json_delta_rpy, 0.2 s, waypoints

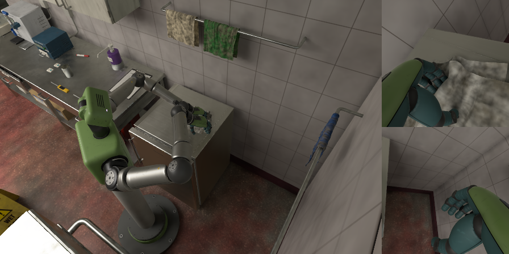R 509 -110 1177, -3 -5 -100, 100 -6 -3, 50, tips 15 14 124, 21 80 125, 4 80 125, -12 80 122, -27 82 109. L 645 188 865, 1 0 -100, -100 -3 -1, 51, tips 15 -17 124, 21 -83 125, 4 -82 125, -12 -76 122, -28 -78 109. Camera 187 -870 2253, 21 59 -78, 90 -43 -8

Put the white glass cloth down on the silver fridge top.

{"right": {"position": {"x": 5.3, "y": 11.0, "z": -68.6}, "rotation": {"roll": 0.1, "pitch": -0.1, "yaw": -0.1}, "thumb": {"thumb_x": 0.1, "thumb_y": -0.3, "thumb_z": 0.0}, "index": {"index_x": -0.1, "index_y": 0.1, "index_z": -0.1}, "middle": {"middle_x": 0.0, "middle_y": -0.9, "middle_z": -1.0}, "ring": {"ring_x": -0.1, "ring_y": 1.4, "ring_z": -0.1}, "little": {"little_x": -0.2, "little_y": 0.5, "little_z": -0.1}}, "left": {"position": {"x": -71.7, "y": -25.4, "z": -5.0}, "rotation": {"roll": 0.2, "pitch": 1.2, "yaw": -0.7}, "grip": 0.54, "thumb": {"thumb_x": 0.1, "thumb_y": 2.9, "thumb_z": 0.2}, "index": {"index_x": 0.0, "index_y": 0.3, "index_z": 0.0}, "middle": {"middle_x": 0.0, "middle_y": 2.8, "middle_z": 0.0}, "ring": {"ring_x": 0.0, "ring_y": -0.4, "ring_z": 0.0}, "little": {"little_x": 0.1, "little_y": 0.2, "little_z": 0.0}}}
